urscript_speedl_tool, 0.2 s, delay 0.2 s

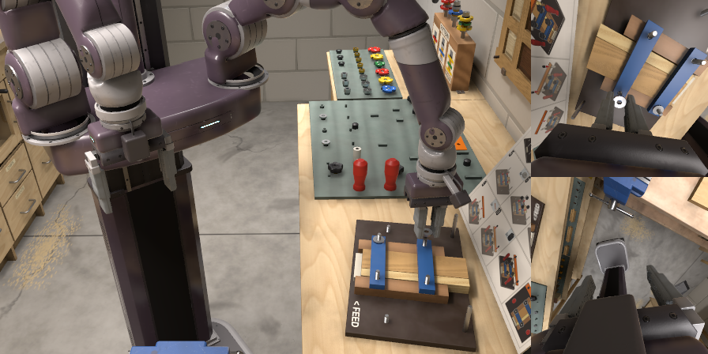R -218 468 699, 0 100 0, -85 0 -53, 94. L 288 686 852, 0 100 0, -100 0 -6, 22. Base. Camera 1630, -2 54 84, 100 4 0

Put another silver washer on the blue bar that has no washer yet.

speedl(in_tool([0.000, 0.000, 0.000, 0.00, 0.00, 0.00]), a=5) # right
rq_move(0) # right
speedl(in_tool([0.005, 0.003, 0.023, 0.00, 0.00, 0.00]), a=5) # left
rq_move(255) # left
set_base([0.000, 0.000, 0.00])
